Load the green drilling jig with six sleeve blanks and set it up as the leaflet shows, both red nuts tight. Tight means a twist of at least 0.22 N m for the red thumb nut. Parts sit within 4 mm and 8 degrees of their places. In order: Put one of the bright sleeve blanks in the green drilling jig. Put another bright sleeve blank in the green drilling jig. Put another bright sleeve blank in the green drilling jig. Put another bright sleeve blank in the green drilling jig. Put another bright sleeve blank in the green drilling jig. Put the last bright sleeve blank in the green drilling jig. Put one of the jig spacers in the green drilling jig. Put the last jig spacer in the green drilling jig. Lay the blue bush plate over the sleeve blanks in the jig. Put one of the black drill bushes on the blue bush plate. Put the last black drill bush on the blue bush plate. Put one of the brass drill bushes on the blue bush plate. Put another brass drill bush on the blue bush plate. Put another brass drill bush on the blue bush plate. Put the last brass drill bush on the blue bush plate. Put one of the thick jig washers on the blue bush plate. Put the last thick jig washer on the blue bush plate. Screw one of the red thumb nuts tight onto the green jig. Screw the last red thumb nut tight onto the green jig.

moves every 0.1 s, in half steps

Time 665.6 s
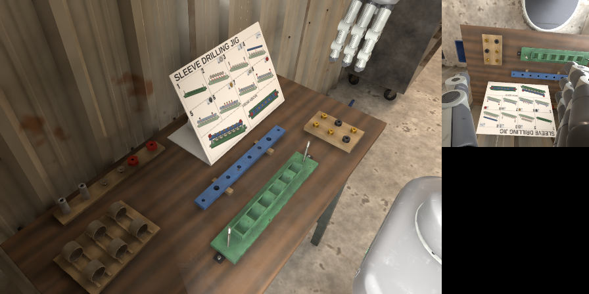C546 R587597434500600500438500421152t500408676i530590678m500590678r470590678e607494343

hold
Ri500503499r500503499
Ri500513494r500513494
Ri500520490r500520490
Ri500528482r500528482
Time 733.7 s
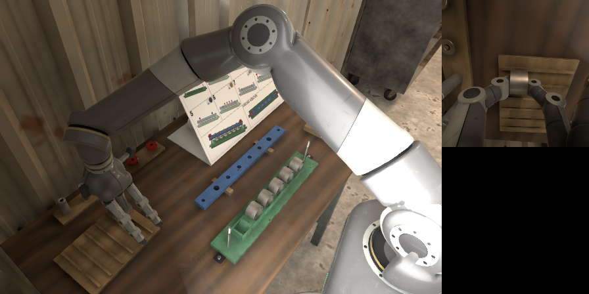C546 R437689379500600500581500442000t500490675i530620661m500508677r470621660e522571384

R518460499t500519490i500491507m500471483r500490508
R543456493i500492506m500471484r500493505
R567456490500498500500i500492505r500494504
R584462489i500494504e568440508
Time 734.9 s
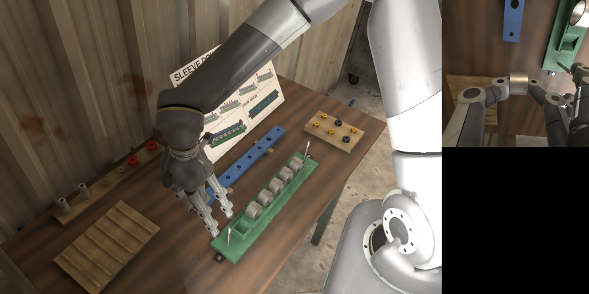C546 R488670371500600500581500442000t500490675i530599675m500507677r470601673e562536379

R596508485499508498500i500497501r500495502e559470478
R595518487497508499500i500497501r500495502
R589528489
R584536492500504500500r500497501
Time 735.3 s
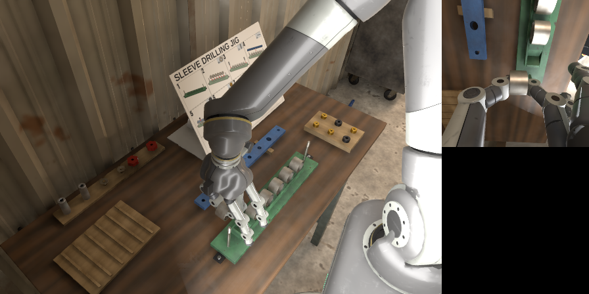C546 R509674369499600500578500438000t500490675i530595676m500507677r470596676e574530374

R563540497
R534540498
R513530499
R503512501
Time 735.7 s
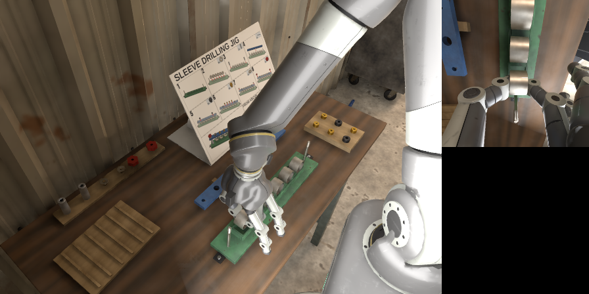C546 R518682368499600500577501437000t500490675i530595676m500507677r470594676e573531375

R502502499
hold
hold
R499508498498500497500
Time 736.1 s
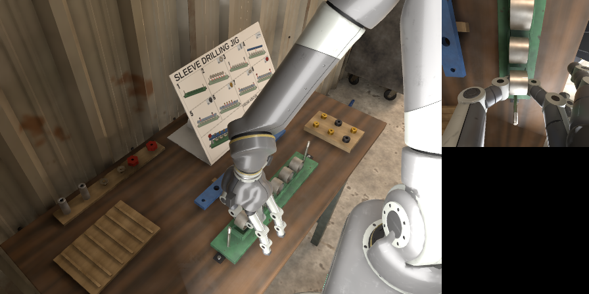C546 R518683368500600500577500437000t500490675i530595676m500507677r470594676e573531375

R499516498497500495500
R500516500
R500512500499500498500
hold
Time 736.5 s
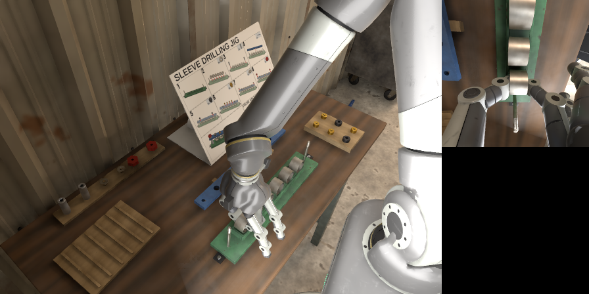C546 R519686368502600498577497437000t500490675i530595676m500507677r470594676e570534379

R500502500
hold
hold
Rt500514493m500478488
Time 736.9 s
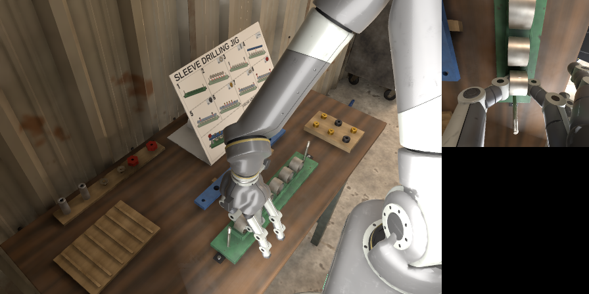C546 R519686368502600498577497437000t500490675i530595676m500507677r470594676e569534379

Rt500505498m500492497
Rt500499500m500501500
Rt500498500m500502500
Rt500497500m500503500
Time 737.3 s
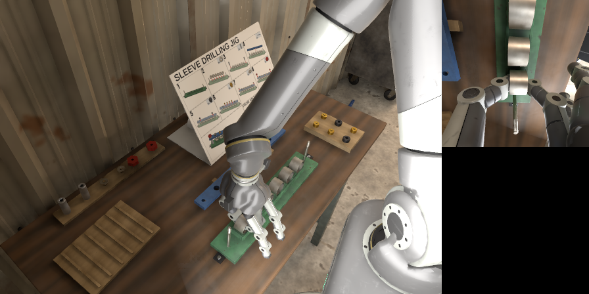C546 R519686368502600498577497437000t500489675i530595676m500510677r470594676e569534379

Rt500493500i500507497m500506500r500507497
Rt500484500i500518490m500515500r500516491
Rt500478501i500520489m500519501r500517491
Ri500518488r500516490
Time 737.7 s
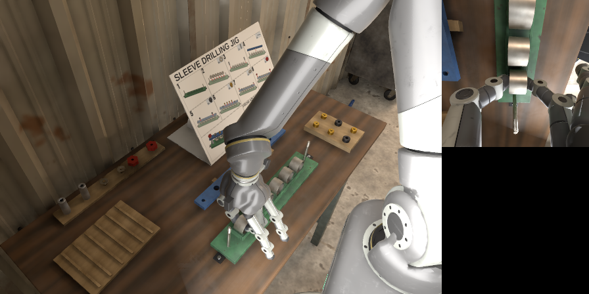C546 R519686368502600498577497437022t500477675i530609669m500522677r470607670e569534379

Rt500490501i500514490r500513491
Rt500497500i500509492r500512491
Ri500506495r500510493
R500498500i500503497r500506495
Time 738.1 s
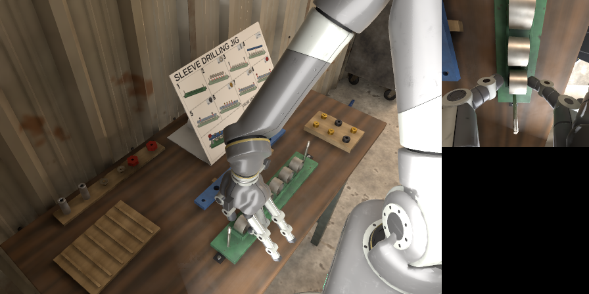C546 R519686368502600498577497437040t500467676i530623659m500530678r470622659e569534379

R502482499
R502464499i500501499
R491454501498504501500r500504496
R474450507498510501500r500503497
